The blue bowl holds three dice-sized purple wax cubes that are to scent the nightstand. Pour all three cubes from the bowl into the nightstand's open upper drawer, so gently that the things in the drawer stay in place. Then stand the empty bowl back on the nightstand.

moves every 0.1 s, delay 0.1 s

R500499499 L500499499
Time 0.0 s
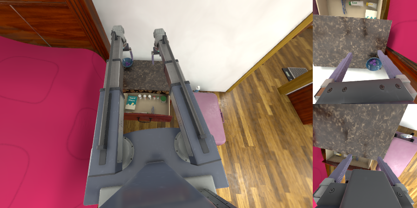C565 R502673428500600500599500511080e507610403 L434673436500600500401500488080e437610411

R507499497 L498499500500502502500
R518499494 L495498502500505505496
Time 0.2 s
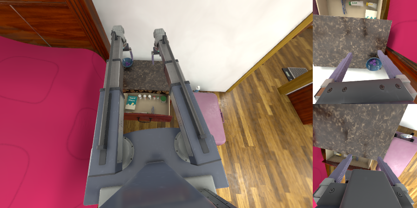C565 R503673427500600500599500511080e508610403 L433673436498600500400498490076e437610411

R532499491500499500500 L491498504499509508500
R543499488 L488497505498512511497
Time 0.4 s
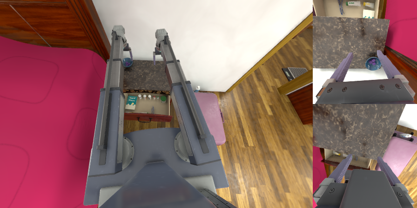C565 R510673426500600500599500512080e513610401 L431673437492600499400492497073e438610412

R550499485 L486495506497514514500
R552499484 L486493507497515515497
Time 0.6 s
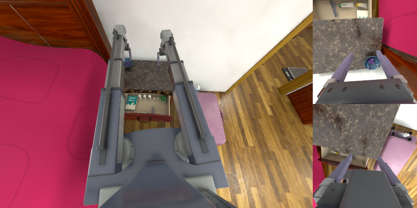C565 R521673423500600500599500512080e521610399 L428672438482598498402483507070e440610414

R552499485 L486492508497515514500
R551499485 L485491509497514514497
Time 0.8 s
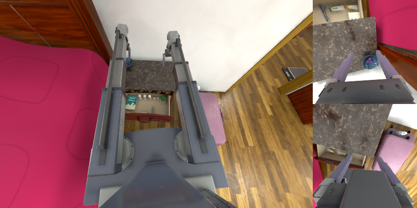C565 R531673420500600500599500512080e530610396 L425671440473596498405474518067e443610415

R552499485 L485489510496514514500
R552499485 L487487510495514514497
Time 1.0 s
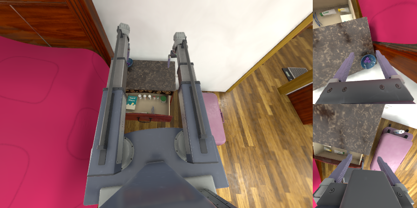C565 R541673417500600500599500512080e539610393 L422669442464593498410465528064e446610417

R552499485 L487486510494514514500
R552499485 L488484510494514515497
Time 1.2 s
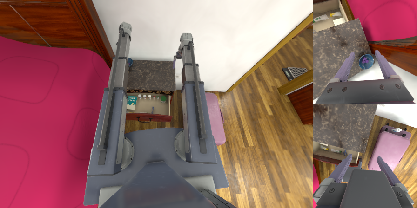C565 R552673414500600500599500512080e548610390 L420666444454589498417458538061e448610420

R551499485 L488483510494513514500
R552499485 L489482511494513514497
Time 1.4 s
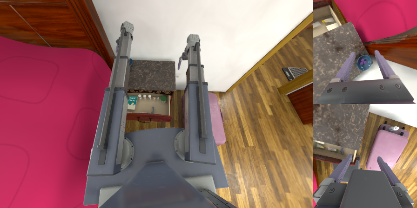C565 R560673412500600500599500512080e556610388 L418664446448585499424454545061e451610421

R545499487500501500500 L490480512493513515500
R534499489 L491479512493512515497
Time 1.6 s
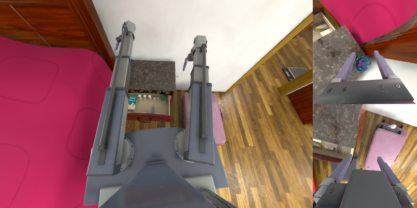C565 R571673409499600500599501511080e565610385 L416660449437578500436448556055e454610423

R520499493 L492478512492512515500
R508499497500500499500 L493477513492511515497
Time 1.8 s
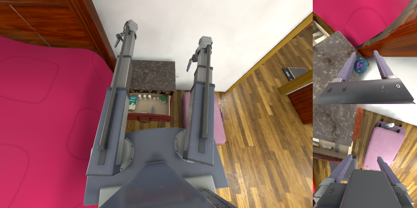C565 R575673408499600500599501511080e569610384 L414655452430571501446446564052e456610425

L494475513492511515500
L494474513491510515497
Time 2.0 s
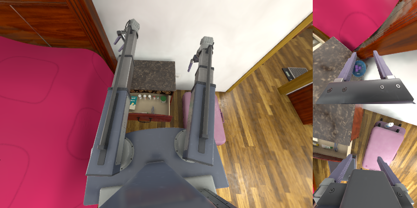C565 R575673408500600500599500511080e569610384 L413652454425566503454445569052e459610427

L496473513491510515500
L498472514491510515497
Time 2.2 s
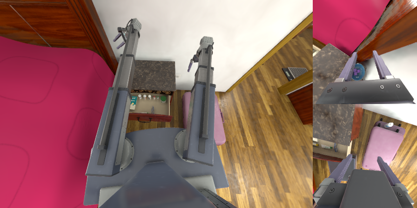C565 R575673408500600500599500511080e569610384 L412646457417556504467446577046e462610429

R500499499 L500471514490509516500
L500470514490508516497
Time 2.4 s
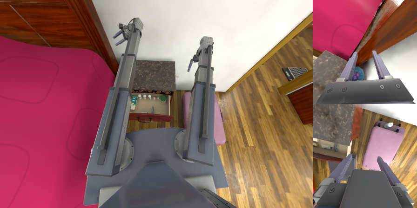C565 R575673408500600500599500511080e569610384 L412642460413549506475448582046e465610431

L502469514490508516500
L504469514490508516500
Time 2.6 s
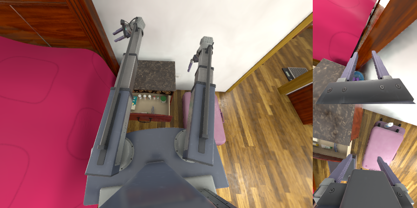C565 R575673408500600500599500511080e569610384 L413634463408538508488453587043e467610433

L504472512491506514500
L503478509493504511500
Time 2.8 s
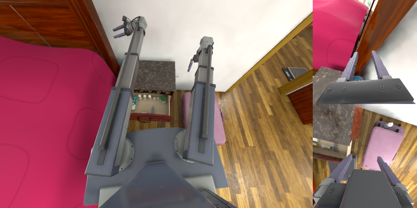C565 R575673408500600500599500511080e569610384 L413630465406531509495457590043e470610434

L502486505496502507500
L501493502498501503500
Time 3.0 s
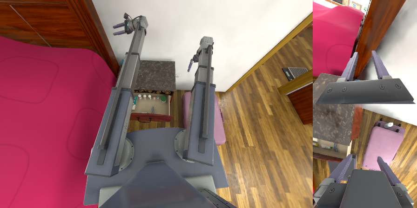C565 R575673408500600500599500511080e569610384 L414627467404526510498460592043e471610435

hold
hold
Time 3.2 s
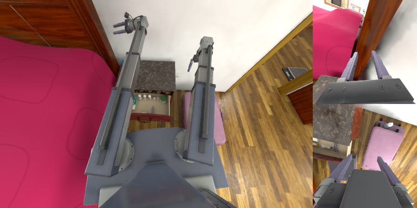C565 R575673408500600500599500511080e569610384 L414627467404526510499460592043e471610436

hold
hold
L499498498
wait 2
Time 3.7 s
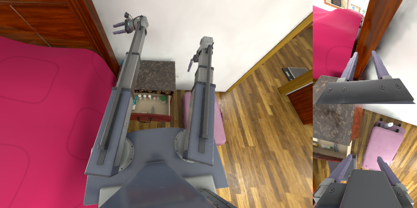C565 R575673408500600500599500511080e569610384 L414627467404526510499460592043e471610435

hold
L499499499
R499501499 L499501499
R499504499e500506500 L499504499e500506500
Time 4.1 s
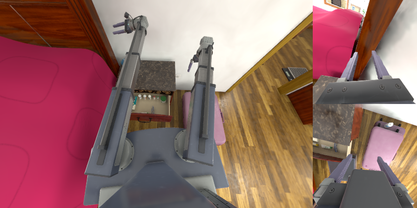C565 R575673408500600500599500511080e569611384 L414627467404526510499460592043e471611435

R500509499e500510500 L500508499e500510500
R500513500e500514500 L500513499e500514500
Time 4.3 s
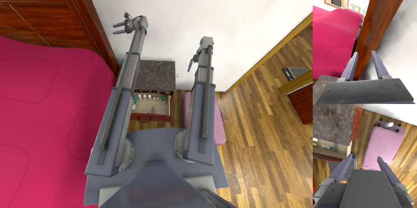C565 R574673408500600500599500511080e569611384 L414627467404526510499460592043e471611435

R500517500e500518500 L500517499e500518500
R499521499e500521500 L500520499e500521500
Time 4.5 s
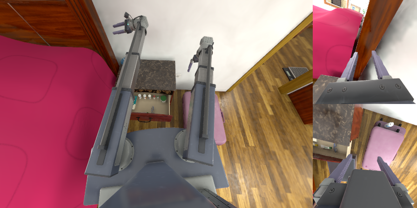C565 R575673408500600500599500511080e569611384 L414627467404526510499460592043e471611435

R499524499e500523499 L499524499e500523500
R500528499e500524500 L499527499e499524500
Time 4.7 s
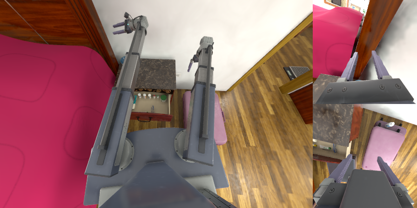C565 R574673408500600500599500511080e569612384 L414627467404526510499460592043e471612435

R500530500e500524500 L499529499e499524500
R500530499e500524500 L500528499e499524500
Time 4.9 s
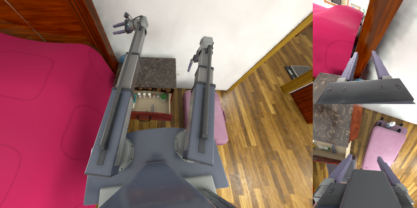C565 R575673408500600500599500511080e569612384 L414628467404527510498460592043e471612435

R500530499e500524500 L500526499e500524500
R500529499e500524500 L500525499e500524500
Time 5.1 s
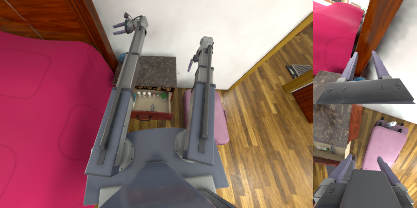C565 R575673408500600500599500511080e569612384 L414628467404528510498461592043e471612435

R500530500e500524500 L500525500e500524500
R499530500e500524500 L500525500e500524500
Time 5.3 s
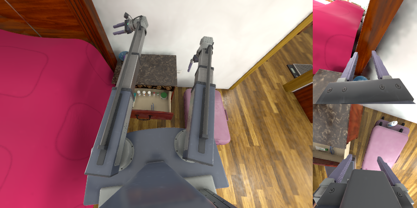C565 R575673408500600500599500511080e569612384 L414628467404528510498461592043e471612435

R499529499e500524500 L499525499e500524500
R499529499e500524499 L499525499e499524499
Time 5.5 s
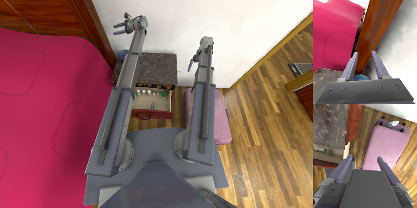C565 R575673408500600500599500511080e569612384 L414628467404528510498461592043e471612435

R500530499e500524500 L499525499e500524500
R500530500e500524500 L500525499e500524500
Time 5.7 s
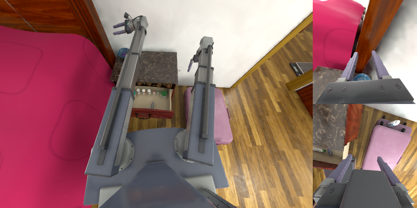C565 R574673408500600500599500511080e569610384 L414628467404528510498461592043e471610435

R500528499e500524500 L500524499e500524500
R500529499e500524500 L500524499e500524500
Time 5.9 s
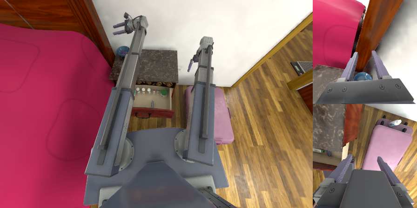C565 R575673408500600500599500511080e569610384 L414628467404527510498461592043e471610435

R500529499e500524500 L500525499e500524500
R500529500e500524500 L500525499e500524500
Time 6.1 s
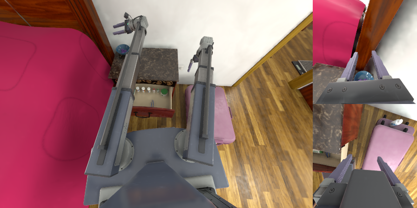C565 R575673408500600500599500511080e569612384 L414628467404527510498461592043e471612435

R500529500e500524500 L500525499e500524500
R499529499e500524500 L499525500e500524500
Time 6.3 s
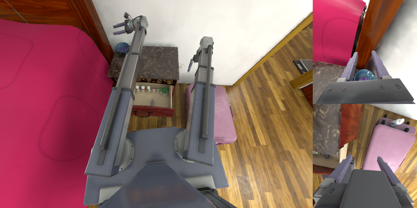C565 R575673408500600500599500511080e569610384 L414628467404527510498461592043e471610435

R499530499e500524499 L499526500e499524500
R499529499e500524500 L499525499e499524500
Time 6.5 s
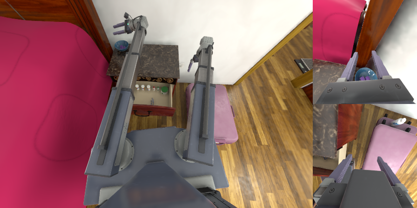C565 R575673408500600500599500511080e569612384 L414628467404527510498461592043e471612435

R500528500e500524500 L500524499e500524499
R500529500e500524500 L500524499e500524500
